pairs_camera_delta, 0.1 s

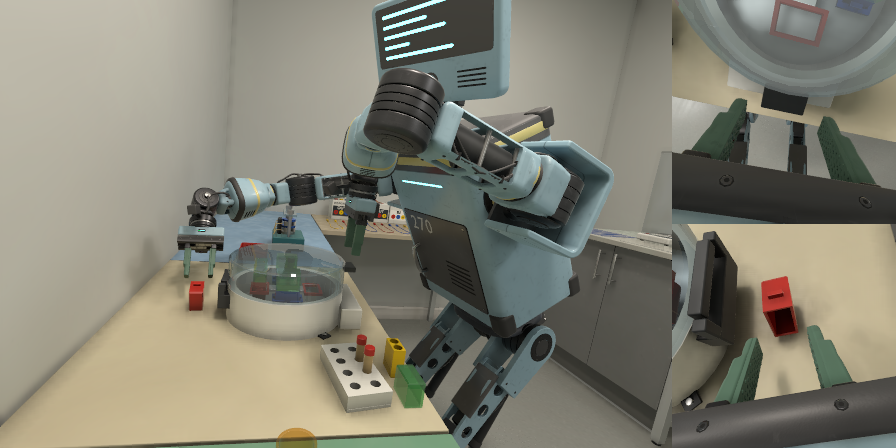R -339 120 861, 13 84 -52, -95 -5 -31, 44. L 40 54 844, -17 97 16, -18 -19 97, 68. Base. Camera 366, 10 -98 -17

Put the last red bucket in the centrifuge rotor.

R: position x=+1 y=+3 z=-3 rotation rx=+0.2 ry=+0.3 rz=+0.0 | L: position x=+0 y=+0 z=+0 | base forward=+0 left=+0 turn_left=+0.0
